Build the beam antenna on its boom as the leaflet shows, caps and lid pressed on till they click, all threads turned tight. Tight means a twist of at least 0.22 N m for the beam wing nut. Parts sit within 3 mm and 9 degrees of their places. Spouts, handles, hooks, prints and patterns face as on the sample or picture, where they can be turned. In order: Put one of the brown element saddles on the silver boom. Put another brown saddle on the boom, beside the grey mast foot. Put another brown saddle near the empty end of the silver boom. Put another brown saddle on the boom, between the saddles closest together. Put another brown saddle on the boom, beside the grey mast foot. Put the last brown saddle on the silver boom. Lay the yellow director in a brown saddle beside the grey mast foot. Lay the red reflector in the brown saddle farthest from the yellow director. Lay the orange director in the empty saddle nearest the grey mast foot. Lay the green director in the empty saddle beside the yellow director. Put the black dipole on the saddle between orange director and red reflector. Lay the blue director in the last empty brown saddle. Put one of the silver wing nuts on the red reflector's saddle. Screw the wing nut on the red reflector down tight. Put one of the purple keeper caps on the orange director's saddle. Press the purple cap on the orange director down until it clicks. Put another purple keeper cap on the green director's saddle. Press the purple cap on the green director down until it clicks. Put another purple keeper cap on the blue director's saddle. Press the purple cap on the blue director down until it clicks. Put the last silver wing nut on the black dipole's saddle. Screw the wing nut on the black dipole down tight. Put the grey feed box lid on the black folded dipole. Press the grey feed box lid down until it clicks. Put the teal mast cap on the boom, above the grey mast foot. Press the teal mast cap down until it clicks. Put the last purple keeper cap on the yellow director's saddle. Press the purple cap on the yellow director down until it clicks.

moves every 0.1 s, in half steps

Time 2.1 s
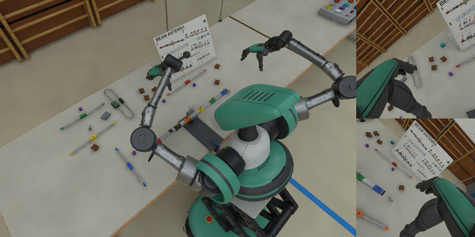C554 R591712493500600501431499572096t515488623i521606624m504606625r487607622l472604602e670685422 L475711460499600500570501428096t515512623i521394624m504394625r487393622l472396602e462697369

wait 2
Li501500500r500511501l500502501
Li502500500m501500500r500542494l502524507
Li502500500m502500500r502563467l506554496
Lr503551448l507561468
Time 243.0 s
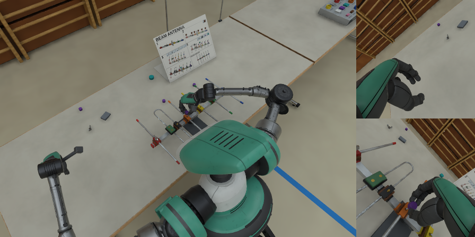C554 R505747442500600500417501555012t515533624i524560625m506559625r490542556l478542551e610711433 L377728355500600500567500426028t515475624i523432626m506431625r490460566l479461559e426708264

R504522500
R502524500
R500524498
R500520498
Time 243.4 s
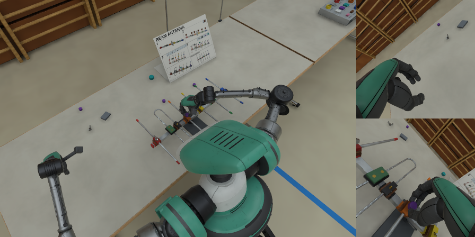C554 R505752441500600499417501555012t515533624i524560625m506559625r490542556l478542551e611712432 L377728355500600500567500426028t515475624i523432626m506431625r490460566l479461559e426708264

R500510500
hold
hold
Rt501508498i499496499m500497499r500501500
Rt500503500i500498500m500499500
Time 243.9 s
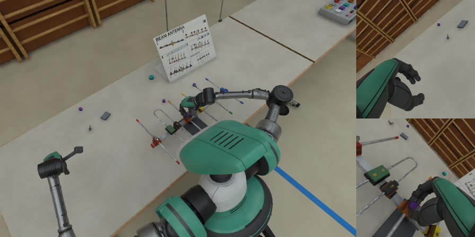C554 R505753442500600499417501555012t515533624i524560625m506560625r490542556l478542551e611712432 L377728355500600500567500426028t515475624i523432626m506431625r490460566l479461559e426708264

Rt500499500i500501500m500501500r500499500
Rt500499500i500501500m500501500r500499500
Rt500498500i500502500m500502500
Rt500498500i500503500m500503500
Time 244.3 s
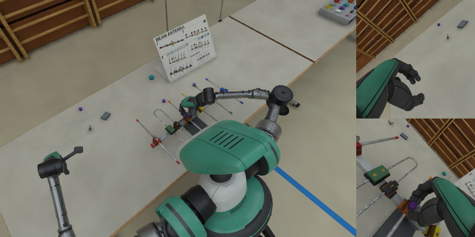C554 R505753442500600499417501555016t515530624i524562625m506562625r490542556l478542551e611712432 L377728355500600500567500426028t515475624i523432626m506431625r490460566l479461559e426708264

Rt500495500i500506500m500507500r500500501l500499501
Rr500498503
Rt500497500r500499506l501498505
Rm500501500r500499504l501499504
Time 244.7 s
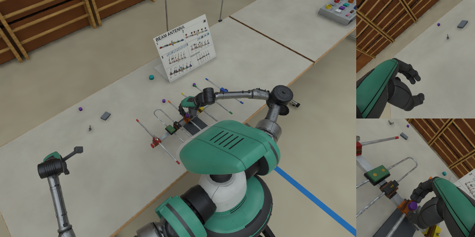C554 R505753441500600499417501555027t515526624i524568625m506568625r491540560l478540554e611712432 L377728355500600500567500426028t515475624i523432626m506431625r490460566l479461559e426708264

Rr500500503
Rr500500502l501499503
hold
Rr500500502l500499503
Rr499500502
hold
R500490500r500500502l500501501
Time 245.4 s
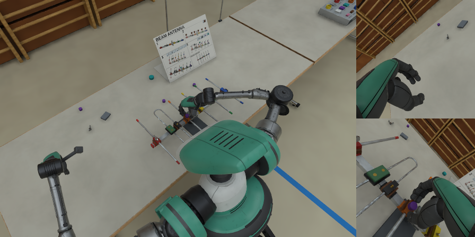C554 R505753442500600499417501555027t515526624i524568625m506568625r490540565l479539559e611712432 L377728355500600500567500426028t515475624i523432626m506431625r490460566l479461559e426708264

R500480500
R490474507r500500501
R483478511
R479492514
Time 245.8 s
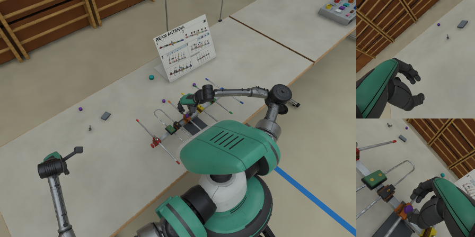C554 R503749443500600499417501555027t515526624i524568625m506568625r490540566l479539560e609711434 L377728355500600500567500426028t515475624i523432626m506431625r490460566l479461559e426708264

R479508514
R487518509
R496522504
R500528502
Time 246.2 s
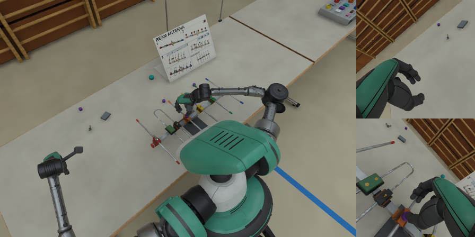C554 R500750445500600500417500555029t515524624i524568625m506568625r490540566l479539560e606712435 L377728355500600500567500426028t515475624i523432626m506431625r490460566l479461559e426708264

R500534502t500503500
R500538502500500500500
R500542502
R500544504t501504500
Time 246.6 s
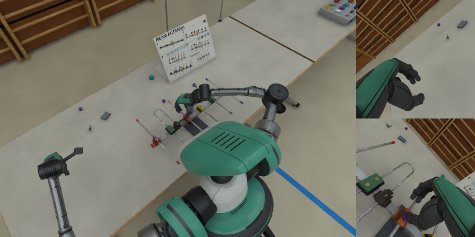C554 R500750444500600499417500555029t514523624i524568625m506568625r490540566l479539560e606712435 L377728354500600501567501426028t515475624i523432626m506431625r490460566l479461559e426708264

R500548504
Rt502505501
Rt503506501
Rt503506501
Rt504507501
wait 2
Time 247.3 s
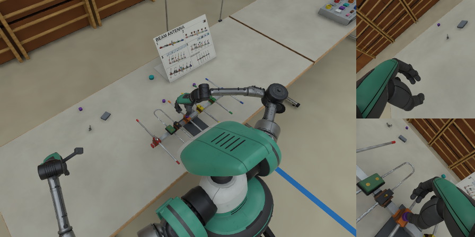C554 R500750444501600499416501555029t513524625i524568625m506568625r490540566l479539560e605712435 L377728354500600501567501426028t515475624i523432626m506431625r490460566l479461559e426708264

R502524504t504507500e512500495
R504502502t505508500e512490493
R500486504e510496495
R498472504t503504499i500501500m500501500e504494498
